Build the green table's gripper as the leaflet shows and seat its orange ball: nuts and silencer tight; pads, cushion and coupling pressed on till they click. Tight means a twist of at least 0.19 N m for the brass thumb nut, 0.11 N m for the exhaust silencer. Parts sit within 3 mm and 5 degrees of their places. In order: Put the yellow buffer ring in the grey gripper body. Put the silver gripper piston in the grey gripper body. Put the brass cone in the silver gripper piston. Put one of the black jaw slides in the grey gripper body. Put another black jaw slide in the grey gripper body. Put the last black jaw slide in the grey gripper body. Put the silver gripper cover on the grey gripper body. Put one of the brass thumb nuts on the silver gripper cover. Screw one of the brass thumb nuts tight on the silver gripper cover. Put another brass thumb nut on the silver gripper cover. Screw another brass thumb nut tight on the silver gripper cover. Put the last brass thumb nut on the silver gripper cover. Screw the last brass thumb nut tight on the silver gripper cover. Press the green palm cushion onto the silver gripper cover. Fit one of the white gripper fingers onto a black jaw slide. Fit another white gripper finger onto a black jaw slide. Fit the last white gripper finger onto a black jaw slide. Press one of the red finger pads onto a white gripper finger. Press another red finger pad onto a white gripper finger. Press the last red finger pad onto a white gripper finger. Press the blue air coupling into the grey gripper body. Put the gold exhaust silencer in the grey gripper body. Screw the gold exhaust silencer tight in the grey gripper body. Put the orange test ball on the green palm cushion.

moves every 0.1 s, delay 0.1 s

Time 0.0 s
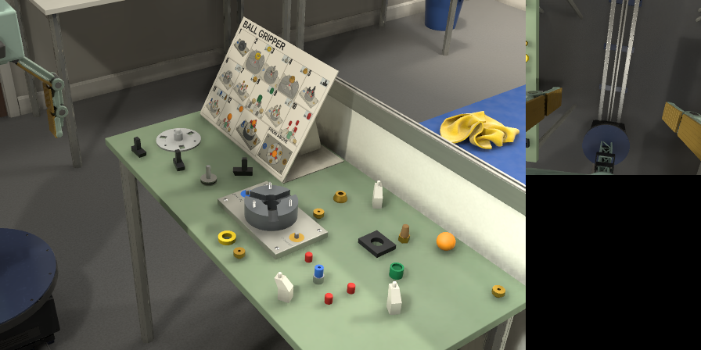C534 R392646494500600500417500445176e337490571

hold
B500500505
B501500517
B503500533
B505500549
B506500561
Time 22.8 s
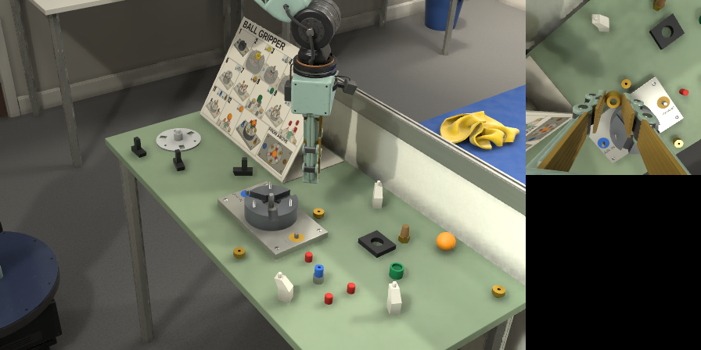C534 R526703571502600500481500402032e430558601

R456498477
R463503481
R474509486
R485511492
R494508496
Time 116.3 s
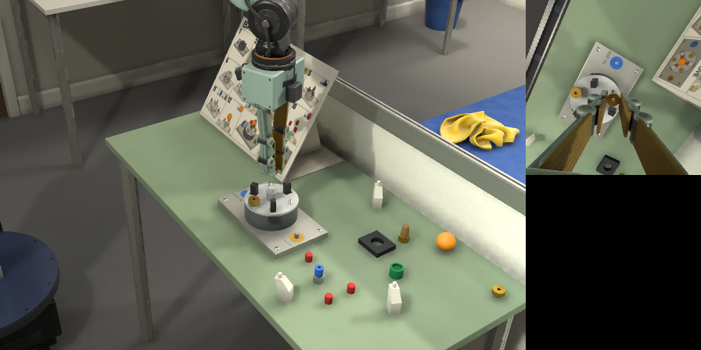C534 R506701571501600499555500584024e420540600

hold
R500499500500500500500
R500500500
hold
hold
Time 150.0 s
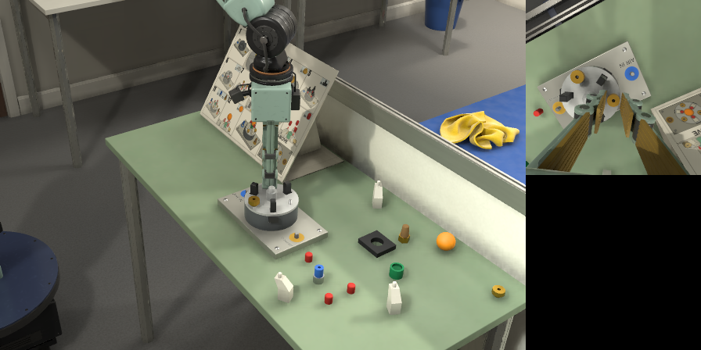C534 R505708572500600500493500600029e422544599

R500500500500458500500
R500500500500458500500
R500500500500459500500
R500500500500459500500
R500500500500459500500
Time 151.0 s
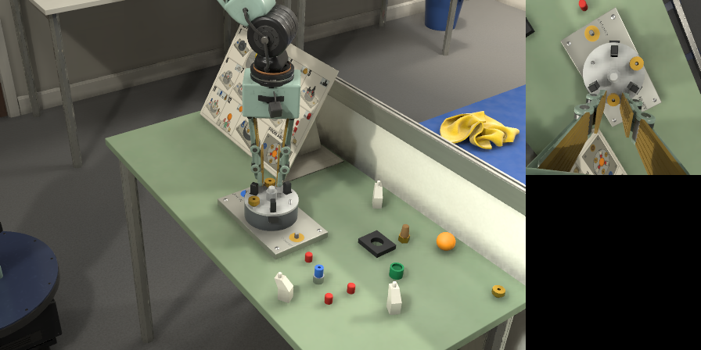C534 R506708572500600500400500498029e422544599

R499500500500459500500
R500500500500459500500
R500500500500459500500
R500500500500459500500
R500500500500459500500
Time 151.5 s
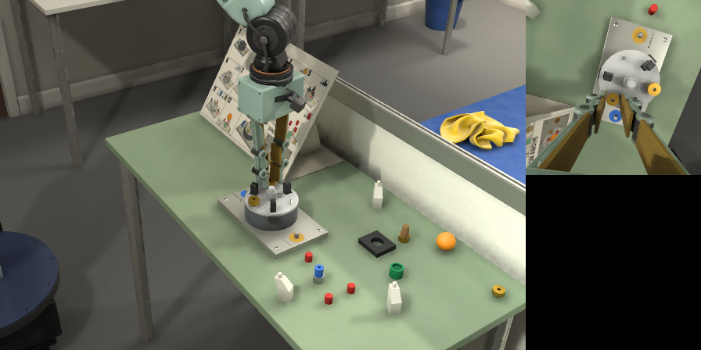C534 R505708572500600500430500429029e422544599

R500500500500459500500
R500500500500458500500
R500500500500459500500
R500500500500462500500
R500500500500476500500
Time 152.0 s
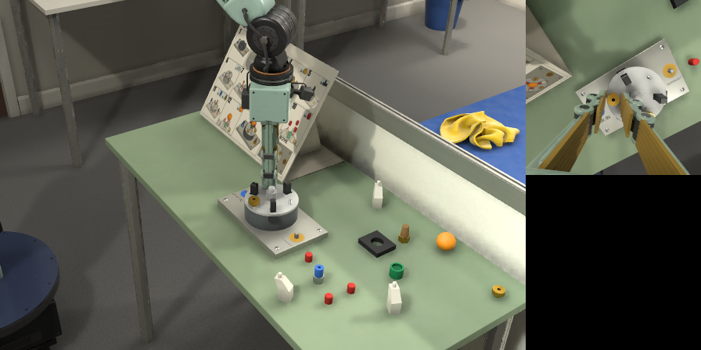C534 R505708572500600500499500400029e422544599

R500500500500491500500
hold
R500500500500500500484
hold
hold
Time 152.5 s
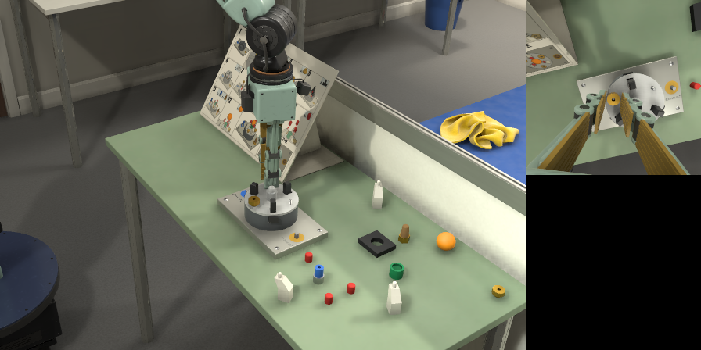C534 R505708572500600500521500402029e422544599

hold
hold
hold
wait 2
R500500500500517500500
R500500500500534500500
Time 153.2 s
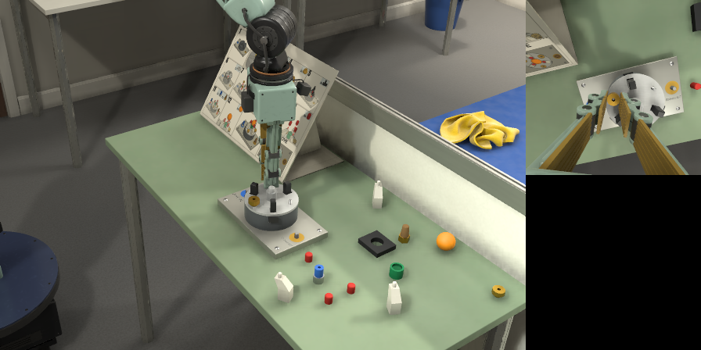C534 R505708572500600500519500402023e422544599

R500500500500542500500
R500500500500542500500
R500500500500541500500
R500500500500541500500
R500500500500541500500
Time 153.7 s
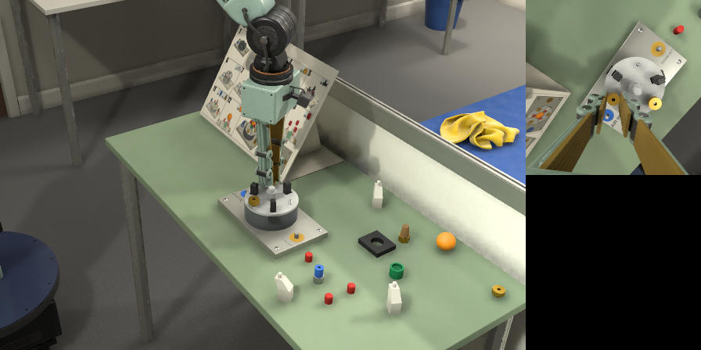C534 R505708572500600500446500416023e422544599

R500500499500542500500
R500499499500541500500
R500499499500541500500
R500499499500541500500
R500500499500542500500
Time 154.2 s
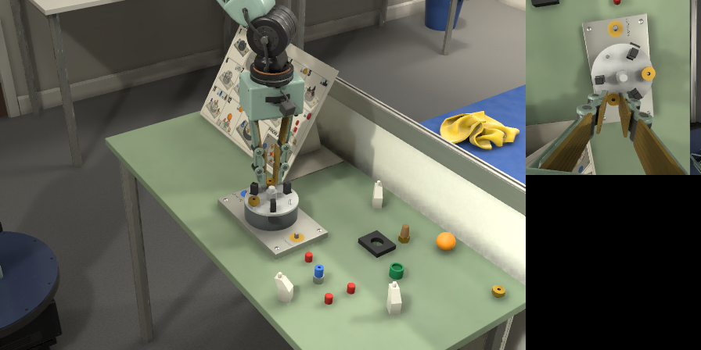C534 R505708572500600500403500477023e422544599

R500499499500542500500
R499499499500541500500
R499499499500541500500
R499499499500542500500
R499499499500542501500
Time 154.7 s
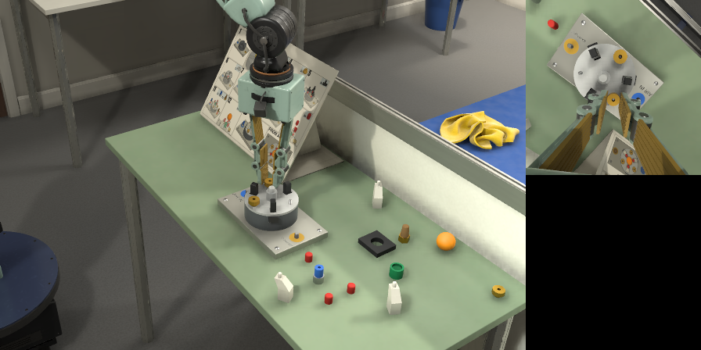C534 R505708572500600500413500550023e422544599

R500500500500498500500
hold
hold
hold
hold
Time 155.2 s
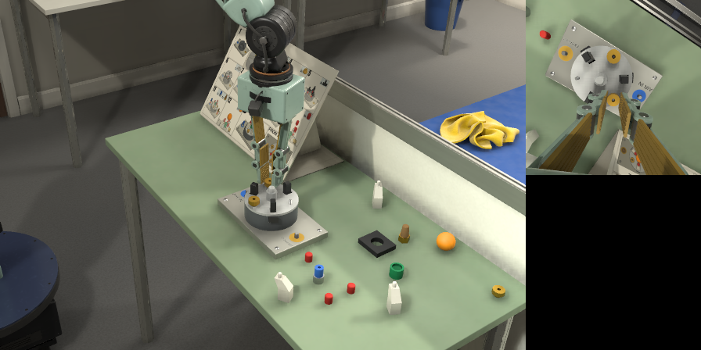C534 R505708572500600500417500556023e422544599

R500500500500517500500
R500500500500534500500
R500500500500542500500
R500500500500543500500
R500500500501541500500
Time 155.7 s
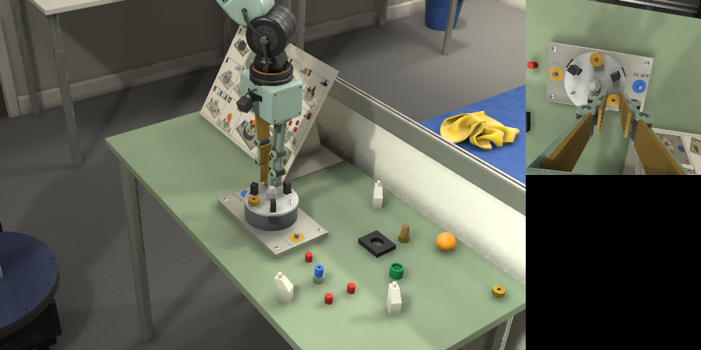C534 R505708572500600500450500587024e422544599

R500500500501528500500
R499500500500512500510
R499500500499504500505
R499500500500501500500
hold
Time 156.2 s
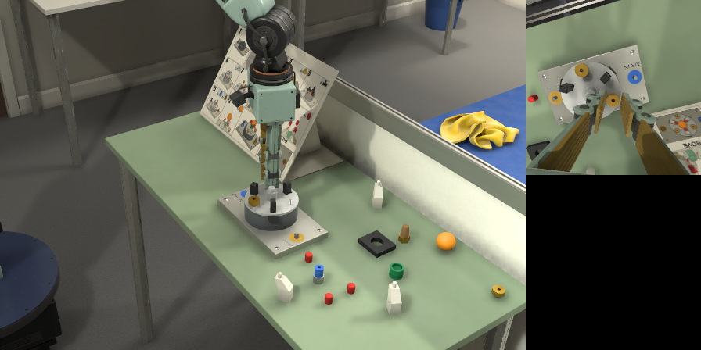C534 R505708572500600500482500598029e422544599

hold
hold
R500489500
R500478500
R500469500
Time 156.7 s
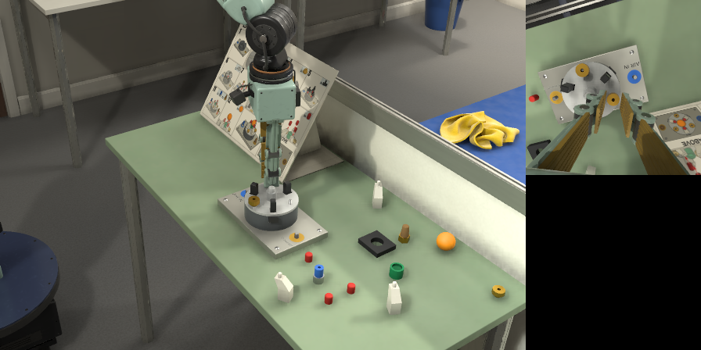C534 R505705572500600500482500598029e421543599

R500471500500500501500
R501482500
R500492500
R500501500
hold
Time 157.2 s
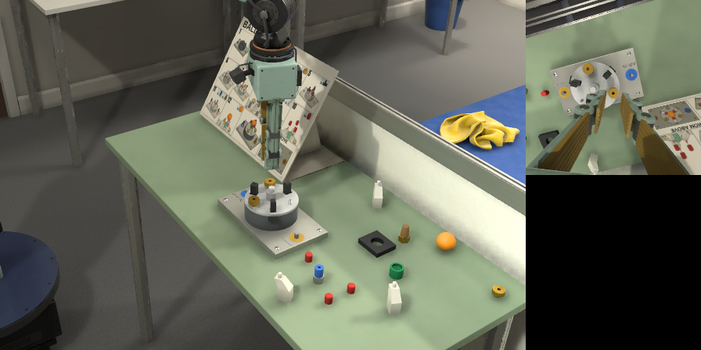C534 R505695572500600500482500598029e418537600

hold
B504499501
B510496503
R501501500 B518492506
B526489509
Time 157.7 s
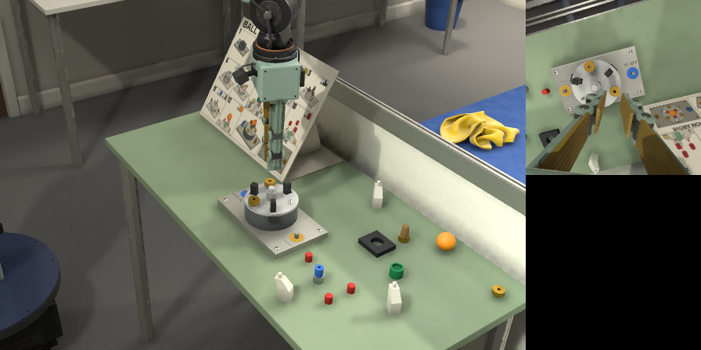C534 R507695571500600500481500598029e419537599

B533486512
B539483514
B545480515
B550477517
B555474519
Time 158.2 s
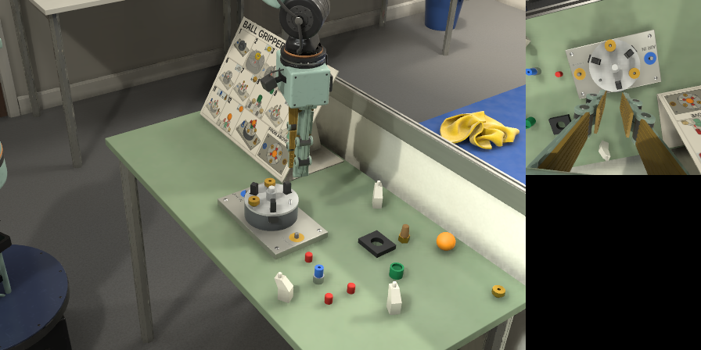C534 R523696564500600500476500597029e432537589

B558472521
B561469522
B563467523
B564465523
B564463523
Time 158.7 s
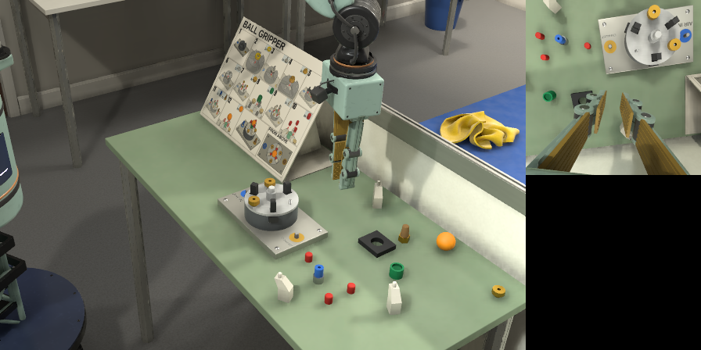C534 R547696552500600500469500595029e454537571

B563462523
B562462523
B559462523
B556463522
B552464520
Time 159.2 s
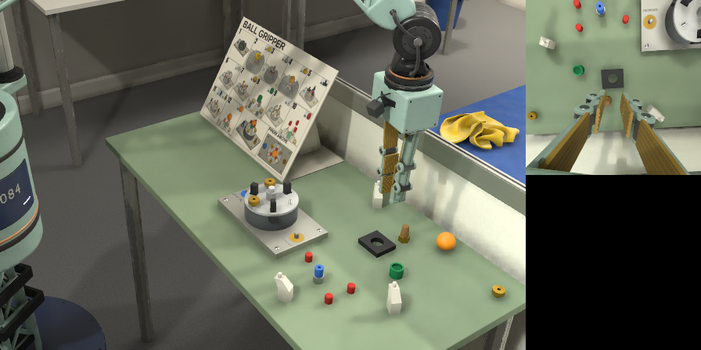C534 R570696540499600500461500592029e477537551

B548466518
B543468517
B537471515
B531476513
B526480510
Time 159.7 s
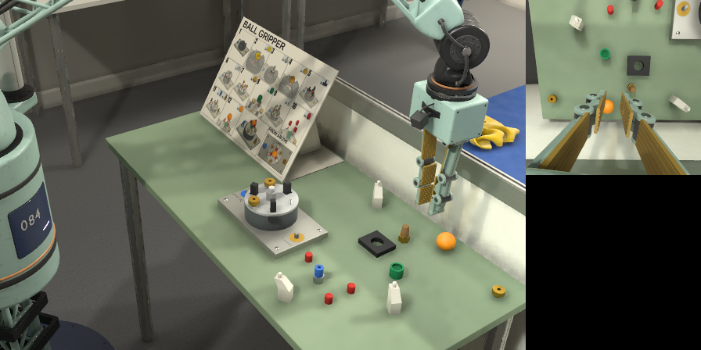C534 R587696531499600500455499589029e494537536

B520484508
B513489505
B506495503
hold
hold
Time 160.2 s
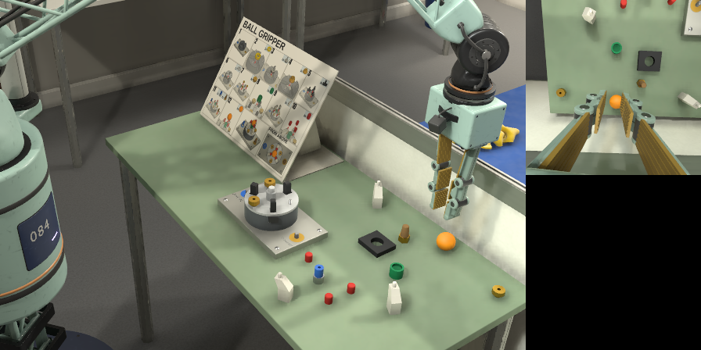C534 R593696529499600501453499588029e501537530

hold
hold
R501500499500499500512
R505497493500495500500
R511495487500489500500
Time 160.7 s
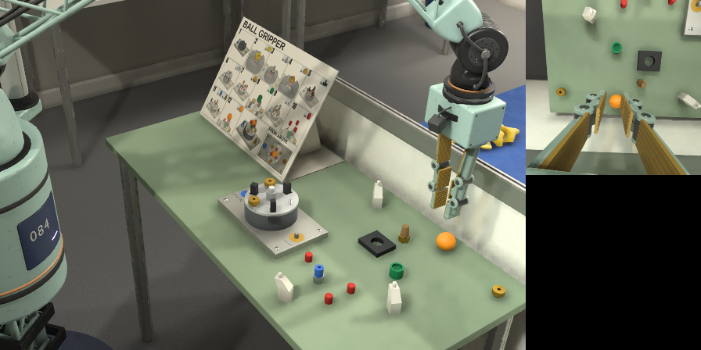C534 R593695528500600500452500588029e501537530

R516496481500480500500
R519498479500471500500
R518500479500467500500
R516501481500467499500
R515502483500467499500
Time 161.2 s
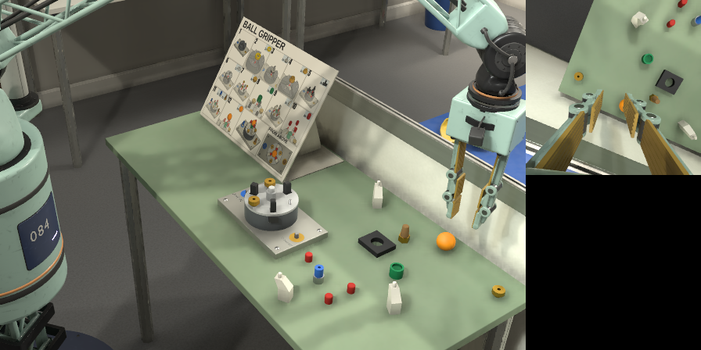C534 R601694519499600500418499558041e504543525

R515502483500467499500
R514504484500467499500
R513505485500467499500
R512505486499467499500
R513507485499467499500
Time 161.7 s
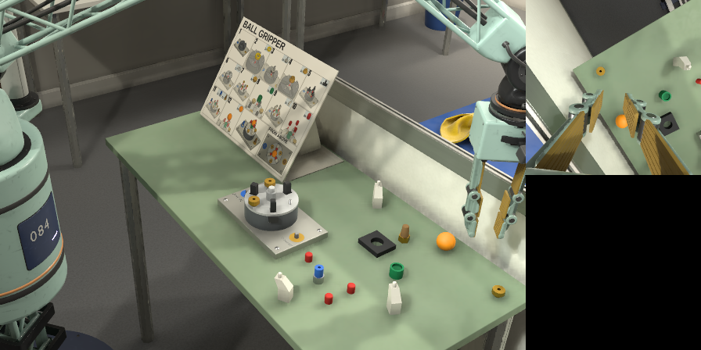C534 R609695510499600501400499500041e508550519

R512510486500467499500
R511511487500467499500
R510515489500467499500
R509516490500467499500
R507520491500467499500
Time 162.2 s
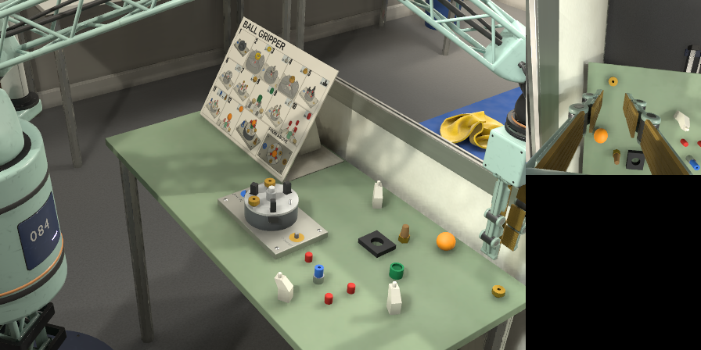C534 R615701504499600500418499442041e512560515

R506523493500467498500
R505526495500468499500
R504528496499470499500
R502527498499478499500
R500522499500487499500
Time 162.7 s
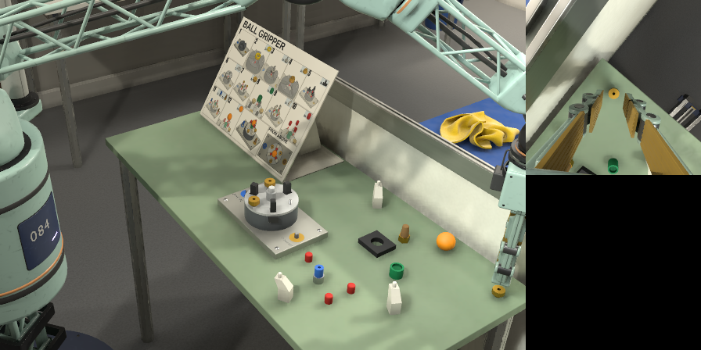C534 R617714500499600500463500407041e516570513

R500512499500494499500
hold
hold
hold
R500505501
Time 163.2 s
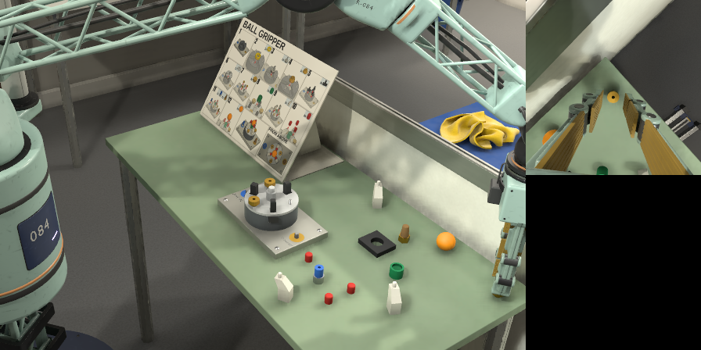C534 R617719500500600500471500404041e517574513

R500510501
R501513500
R501510500
R500505500
hold
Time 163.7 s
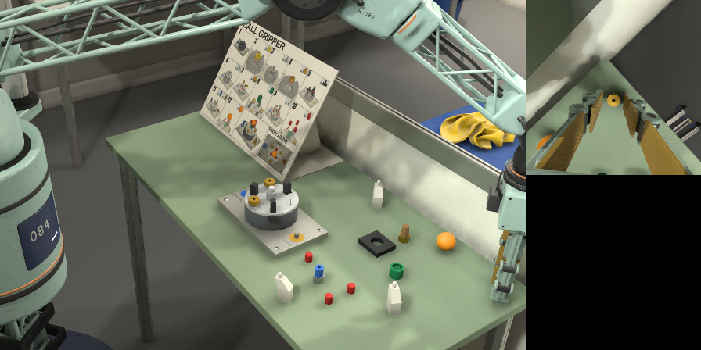C534 R618723500499600500471500404041e518577513

hold
R500499500500500499472
hold
hold
hold
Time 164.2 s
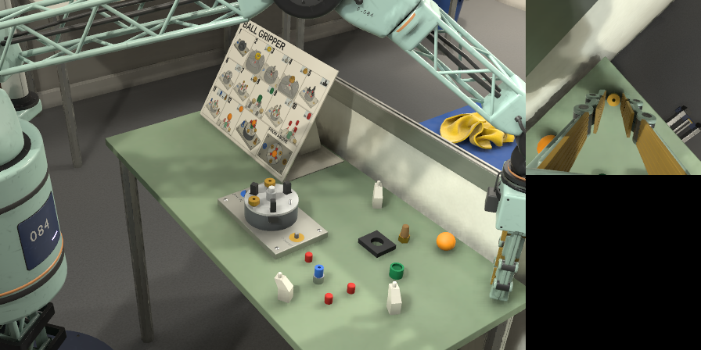C534 R617723500500600500471500404025e518576513

hold
hold
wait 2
R499490500500498500500
R497479502500494500500
R487468507500486500500
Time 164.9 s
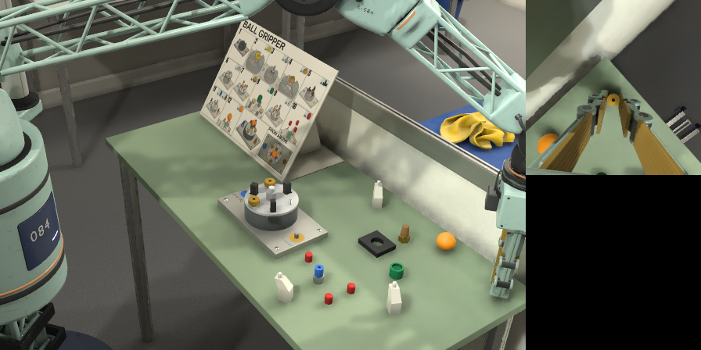C534 R617721500501600500473500404023e518575513

R477466513500477501500
R467469518500470501500
R462476521500466502500
R460485521500464503500
R462488521500464503500
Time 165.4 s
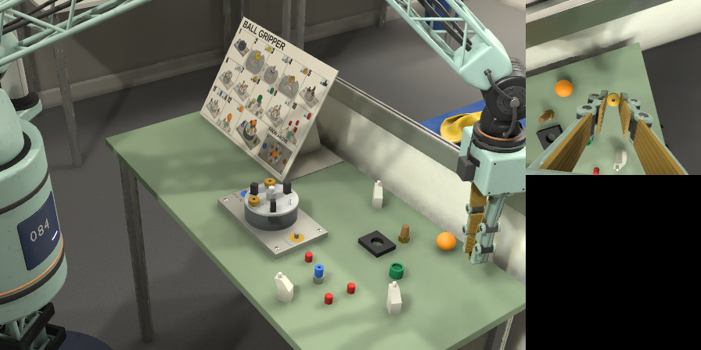C534 R602706508503600500521499402023e508552517

R464492520500465503500
R465494519500465503500
R466495519500464502500
R467495519500464502500
R468496518500465502500
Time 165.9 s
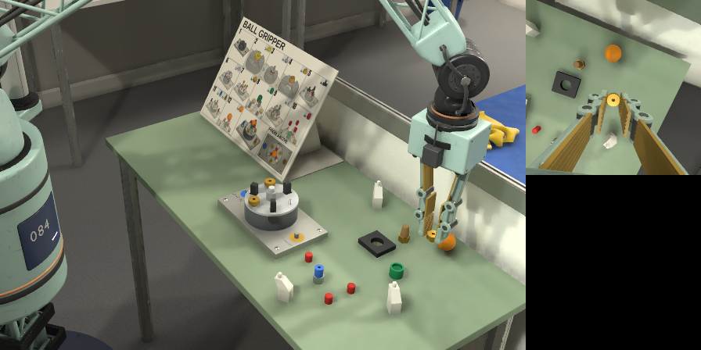C534 R584702519502600500577498436023e500536523

R469497517500465502500
R469497517500465502500
R469497518500465502500
R468498517500465502500
R468498517500464502500
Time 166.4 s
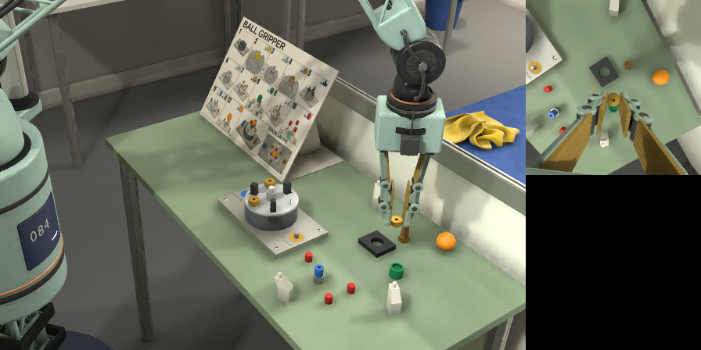C534 R567701528501600499600499496023e492525529

R467498517501464502500
R468498518501465502500
R467499518500465502500
R466499519500465501500
R464499520500465501500
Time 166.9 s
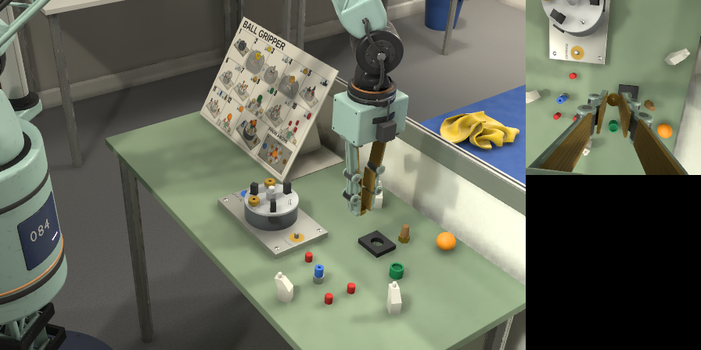C534 R550700537501600500582499558023e486517535

R462499521500465501500
R460500522500465502500
R457501523500465502500
R457503524501468502500
R459504523501473502500
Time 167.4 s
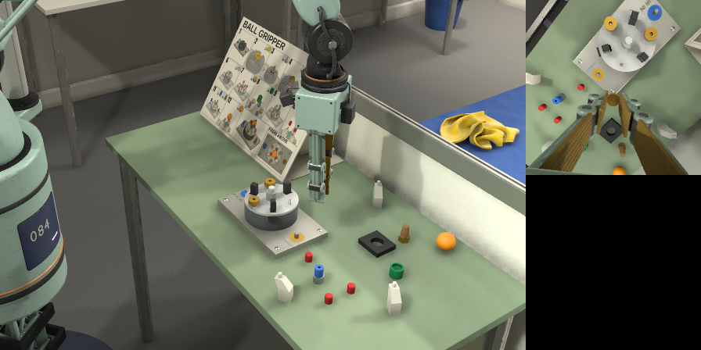C534 R529700549502600499530500595023e478510543

R468508517501482502500
R479509511501491502500
R490507505501497502500
R497502502
hold
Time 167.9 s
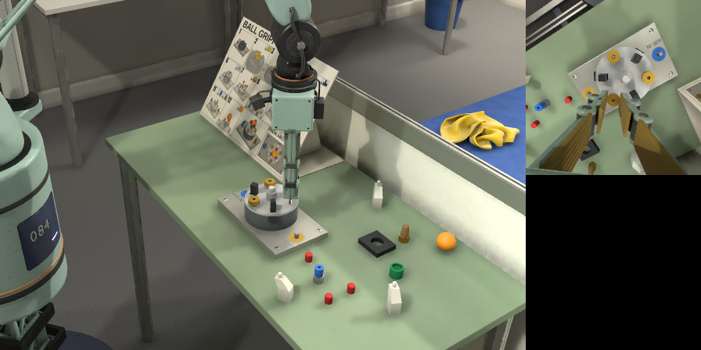C534 R516704555500600500507500600023e476508549

hold
hold
R500502500
R500504500
R500505500
